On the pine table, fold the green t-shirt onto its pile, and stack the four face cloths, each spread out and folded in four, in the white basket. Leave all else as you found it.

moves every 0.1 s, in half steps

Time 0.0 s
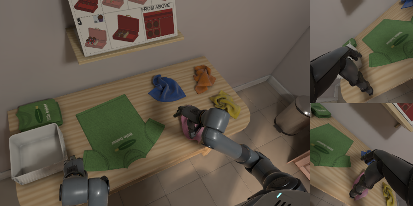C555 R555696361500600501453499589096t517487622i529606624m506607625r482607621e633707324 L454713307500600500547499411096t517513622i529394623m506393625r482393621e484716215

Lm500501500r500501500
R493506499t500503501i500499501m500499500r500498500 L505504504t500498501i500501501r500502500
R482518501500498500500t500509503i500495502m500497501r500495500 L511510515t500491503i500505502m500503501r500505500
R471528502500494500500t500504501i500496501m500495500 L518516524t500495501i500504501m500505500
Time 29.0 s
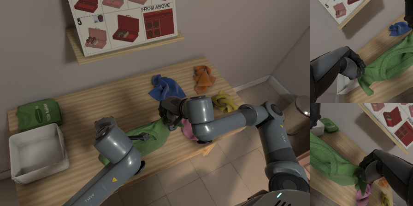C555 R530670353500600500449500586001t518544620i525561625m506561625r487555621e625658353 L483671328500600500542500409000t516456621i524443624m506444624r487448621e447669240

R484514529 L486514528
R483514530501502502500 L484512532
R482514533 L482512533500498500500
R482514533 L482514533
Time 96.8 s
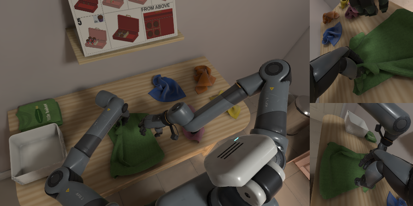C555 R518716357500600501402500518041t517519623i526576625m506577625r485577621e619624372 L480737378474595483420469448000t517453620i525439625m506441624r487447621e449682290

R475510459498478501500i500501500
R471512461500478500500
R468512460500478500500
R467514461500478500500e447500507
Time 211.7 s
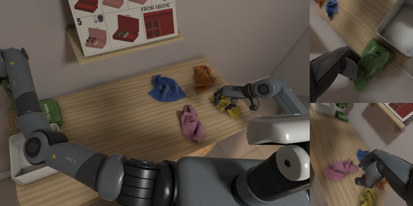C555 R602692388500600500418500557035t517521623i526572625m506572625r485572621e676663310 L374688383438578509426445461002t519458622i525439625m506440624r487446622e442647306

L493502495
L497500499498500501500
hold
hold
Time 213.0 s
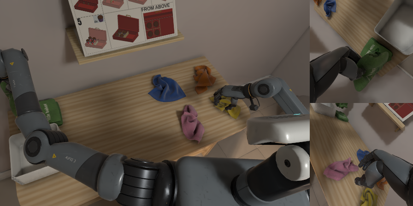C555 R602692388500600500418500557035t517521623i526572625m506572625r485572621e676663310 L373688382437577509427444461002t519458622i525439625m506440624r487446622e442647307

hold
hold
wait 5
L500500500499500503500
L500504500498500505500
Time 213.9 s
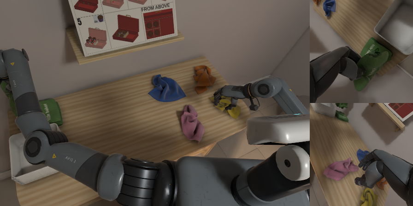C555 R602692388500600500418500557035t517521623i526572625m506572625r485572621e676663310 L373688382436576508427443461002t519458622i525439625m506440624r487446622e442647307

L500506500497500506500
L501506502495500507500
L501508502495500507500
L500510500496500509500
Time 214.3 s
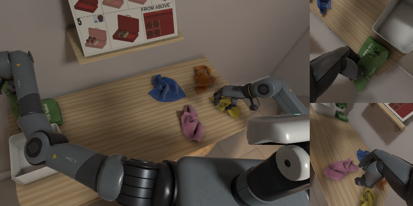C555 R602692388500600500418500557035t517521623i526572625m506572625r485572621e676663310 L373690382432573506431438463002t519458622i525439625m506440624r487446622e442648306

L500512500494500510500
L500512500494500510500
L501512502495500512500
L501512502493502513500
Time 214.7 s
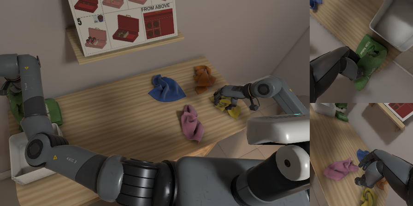C555 R602692388500600500418500557035t517521623i526572625m506572625r485572621e676663310 L372693383426567503436431466002t519458622i525439625m506440624r487446622e442650305

L500512500493502511500
L500512500494500510500
L498512501495500512500
L498510501495500512500
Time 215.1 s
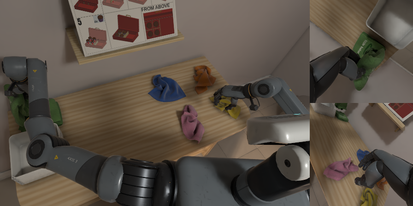C555 R602692388500600500418500557035t517521623i526572625m506572625r485572621e676663310 L372695383421561501442425469002t518458622i525439625m506440624r487446622e442651305

L499510498494500510500
L500510500494500510500
L501510502495500507500
L501508502497500506500
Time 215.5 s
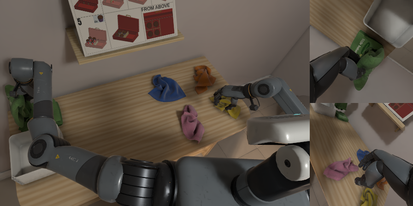C555 R602692388500600500418500557035t517521623i526572625m506572625r485572621e676663310 L372697383417556499447420472002t518458622i525440625m506440624r487446622e443653305

L500506500497500506500
L500504500
L500502500499500503500
L500500500
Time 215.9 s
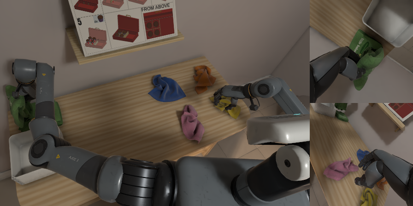C555 R602692388500600500418500557035t517521623i526572625m506572625r485572621e676663310 L372698383415553498449418473002t518458622i525440625m506440624r487446621e443653305

hold
hold
hold
hold
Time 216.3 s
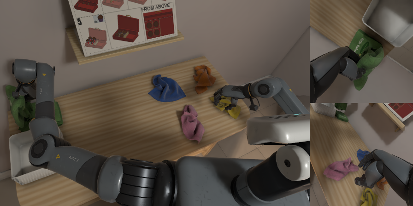C555 R602692388500600500418500557035t517521623i526572625m506572625r485572621e676663310 L372698383415553498449418473002t518458622i525440625m506440624r487446621e443653305

hold
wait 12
L502504499498500501500
L503508501
L504512502498500504500
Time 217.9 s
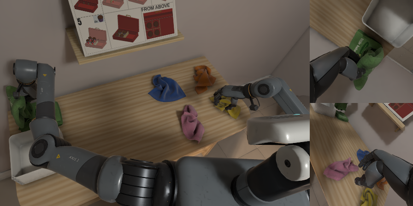C555 R602692388500600500418500557035t517521623i526572625m506572625r485572621e676663310 L372699383415553498449418474002t518458622i525440625m506440624r487446621e443654305

L504514502
L504516502498500504500
L504518502498500504500
L504518502498500505500
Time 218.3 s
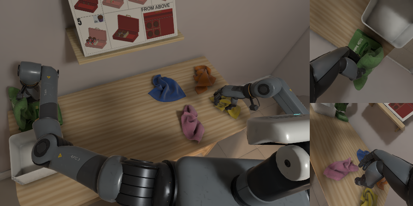C555 R602692388500600500418500557035t517521623i526572625m506572625r485572621e676663310 L372702383414551497452416475002t518458622i525440625m506440624r487446621e444655306

L505516502
L508516502498500504500
L506516503
L507516505
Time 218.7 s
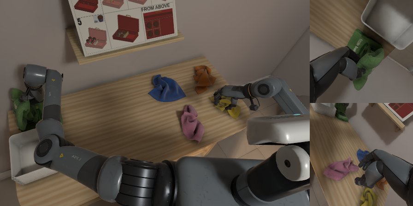C555 R602692388500600500418500557035t517521623i526572625m506572625r485572621e676663310 L374706384413548496454415476002t518458622i525440625m506440624r487446621e445657307

L510516506
L512516505499500503500
L511518503
L510518506
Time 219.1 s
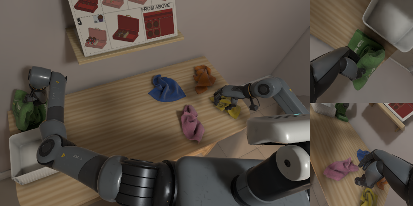C555 R602692388500600500418500557035t517521623i526572625m506572625r485572621e676663310 L376710385412547496455414476002t518458622i525440625m506440624r487446621e446659307

L511516507498500501500
L513516507
L512518505499500503500
L512518505499500503500
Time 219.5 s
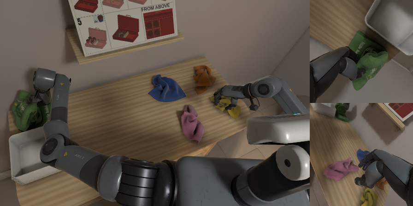C555 R602692388500600500418500557035t517521623i526572625m506572625r485572621e676663310 L378713386412546495456413477002t518458622i525440625m506440624r487446621e448660308

L515518506
L516518507499500503500
L514520508
L514520508498500501500
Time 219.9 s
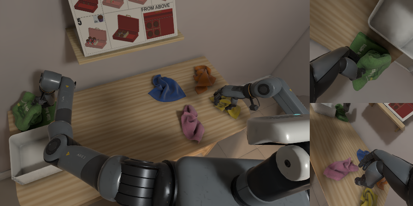C555 R602692388500600500418500557035t517521623i526572625m506572625r485572621e676663310 L381717388411545495457413477002t518458622i525440625m506440624r487446621e449662309

L517518509497500502500
L517518509
L516518507499500503500
L516518507
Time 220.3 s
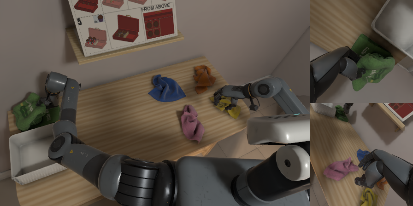C555 R602692388500600500418500557035t517521623i526572625m506572625r485572621e676663310 L385721390410544494458412478002t518458622i525440625m506440624r487446621e451664311

L513518507
L513518507
L512518505
L513518507
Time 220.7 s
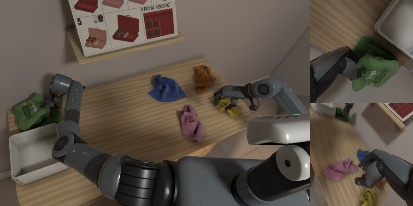C555 R602692388500600500418500557035t517521623i526572625m506572625r485572621e676663310 L387726391410543494459412478002t518458622i525440625m506440624r487446621e453666313

L514516508
L514516508
L513518507
L513516507
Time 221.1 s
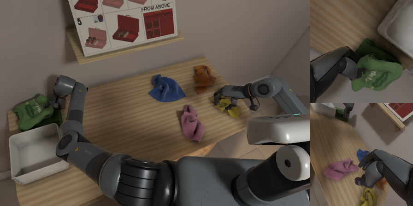C555 R602692388500600500418500557035t517521623i526572625m506572625r485572621e676663310 L390729393410543494459412478002t518458622i525440625m506440624r487446621e455667315

L512514505
L509512504
L506508503
hold
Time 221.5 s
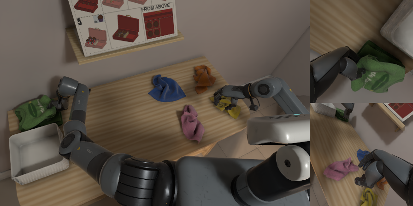C555 R602692388500600500418500557035t517521623i526572625m506572625r485572621e676663310 L392732394410543494459412478002t518458622i525440625m506440624r487446621e457668316

hold
L500500500
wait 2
L503502501
L505504502
L506504503
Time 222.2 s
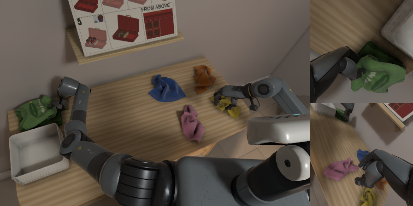C555 R602692388500600500418500557035t517521623i526572625m506572625r485572621e676663310 L393733394410543494459412478002t518458622i525440625m506440624r487446621e457668316

L504504502t503472486i498521491m500510496
L503502501t502476488i498519492m500509496
Lt502477490i499518493m500508497
L500498500t501484493i499514495m500507498r500499500
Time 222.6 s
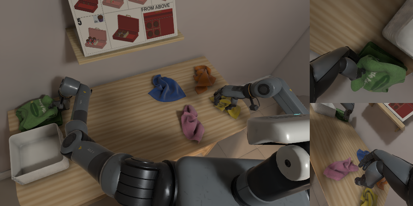C555 R602692388500600500418500557035t517521623i526572625m506572625r485572621e676663310 L393733394410543494459412478002t518459622i525440625m506440624r487446621e457668316

Lt499498499i500506498m500502499r500495500
L500496500t499508502i500499500m500499500r499492499
L500494500t498508502r499494499
L500494500t499512501i501494500m500494500r499492500
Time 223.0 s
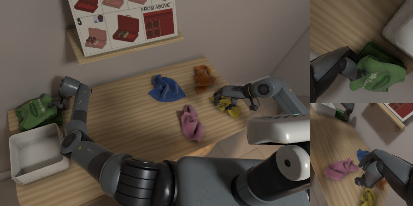C555 R602692388500600500418500557035t517521623i526572625m506572625r485572621e676663310 L393732394410543494459412478010t517465624i525439625m506439625r486440621e457668316

L500494500t499507500i500498500m500498500r500498500
L500494500t500508500i501494500m500494500r499494500
L499494498t500501500i500499500m500499500r500498500
Lt500505500i501494500m500494500r499493500
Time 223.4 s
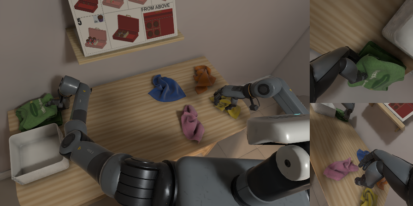C555 R602692388500600500418500557035t517521623i526572625m506572625r485572621e676663310 L393731394410543494459412478023t517474624i525434625m506434625r486434621e457668316

L500496500t500501500i500499500m500498500r500498500
Lt500505500i500495500m500495500r500495500
L503496501
L505498502m500497500
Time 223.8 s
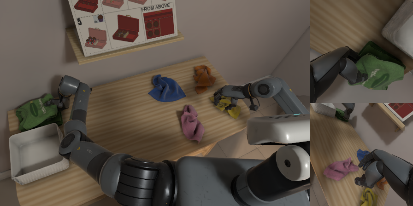C555 R602692388500600500418500557035t517521623i526572625m506572625r485572621e676663310 L394730394410543494459412478031t516477624i526429625m506429625r485429621e456668316

L506498503
L513498507
L518498511502500499500
L522500511
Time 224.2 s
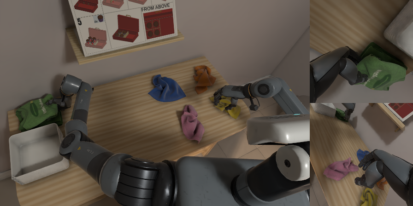C555 R602692388500600500418500557035t517521623i526572625m506572625r485572621e676663310 L396730396410544495458412478034t516479624i526428625m506428625r485428621e457668316

L525500511
L526500513
L528498516501500497500
L528498514
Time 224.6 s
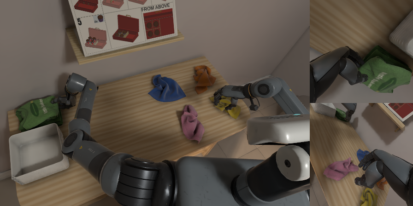C555 R602692388500600500418500557035t517521623i526572625m506572625r485572621e676663310 L402730399411544495458412477034t516479624i526428625m506428625r485428621e458669317

L527500512
L525500511502500499500
L522498511
L518498508501500497500
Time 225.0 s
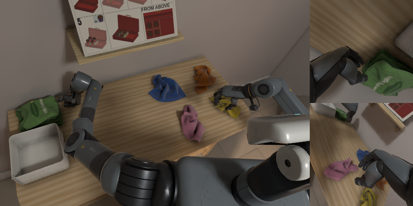C555 R602692388500600500418500557035t517521623i526572625m506572625r485572621e676663310 L407730401411545495457413477034t516479624i526428625m506428625r485428621e460670318

L515498506501500497500
L513496502502498496500
L512494498502496495500
L512488493502494492500
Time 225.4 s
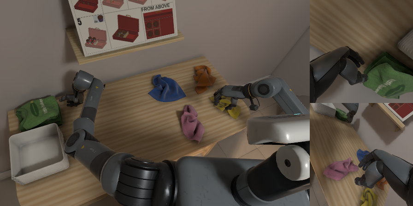C555 R602692388500600500418500557035t517521623i526572625m506572625r485572621e676663310 L410729402412548494455414475034t516479624i526428625m506428625r485428621e460670318

L513484490505492488500
L514480488506488485500
L514478485506486485500
L515476482506484483500
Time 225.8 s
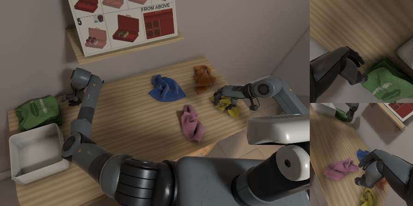C555 R602692388500600500418500557035t517521623i526572625m506572625r485572621e676663310 L414726399418557490449420468034t516479624i526428625m506428625r485428621e457670315

L516474479508484482500
L515472478508484482500
L515474478508484482500
L514474480508484482500
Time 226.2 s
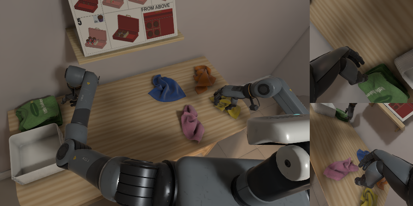C555 R602692388500600500418500557035t517521623i526572625m506572625r485572621e676663310 L417720394428568485443430457034t516479624i526428625m506428625r485428621e455671309

L514476480509484483500
L512478481507486484500
L512482484507488487500
L509484488504490491500
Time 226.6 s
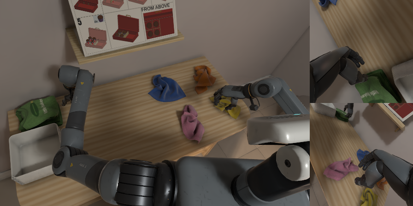C555 R602692388500600500418500557035t517521623i526572625m506572625r485572621e676663310 L421716390438577482440440447034t516479624i526428625m506428625r485428621e453672304

L507488492502494492500
L502494495502496495500
hold
hold
